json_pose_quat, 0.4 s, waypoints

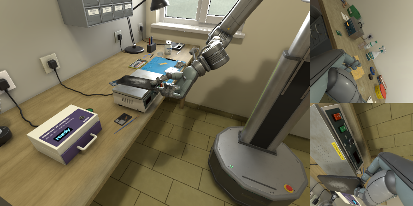R 447 -612 144, 61 -79 1, 1 0 -100, 0, tips 19 44 147, 20 63 149, 8 53 75, -12 51 66, -26 50 61. L 630 333 224, 82 -57 -3, -54 -80 27, 114, tips 18 13 147, 25 -124 148, 5 -124 149, -15 -125 145, -33 -123 122. Camera 920 -393 456, -73 -33 -60, -43 90 2
{"right": {"position": [0.447, -0.612, 0.144], "rotation": [0.228, -0.225, 0.668, -0.671], "gripper": 0.000, "thumb": [0.019, 0.044, 0.147], "index": [0.020, 0.063, 0.149], "middle": [0.008, 0.053, 0.075], "ring": [-0.012, 0.051, 0.066], "little": [-0.026, 0.050, 0.061]}, "left": {"position": [0.630, 0.333, 0.224], "rotation": [0.297, 0.708, -0.116, 0.631], "gripper": 0.114, "thumb": [0.018, 0.013, 0.147], "index": [0.025, -0.124, 0.148], "middle": [0.005, -0.124, 0.149], "ring": [-0.015, -0.125, 0.145], "little": [-0.033, -0.123, 0.122]}}

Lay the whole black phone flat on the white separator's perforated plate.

{"right": {"position": [0.362, -0.634, 0.143], "rotation": [0.225, -0.224, 0.670, -0.672], "thumb": [0.022, 0.080, 0.129], "index": [0.028, 0.025, 0.127], "ring": [-0.012, 0.052, 0.066], "little": [-0.025, 0.049, 0.061]}, "left": {"rotation": [0.297, 0.707, -0.115, 0.631]}}
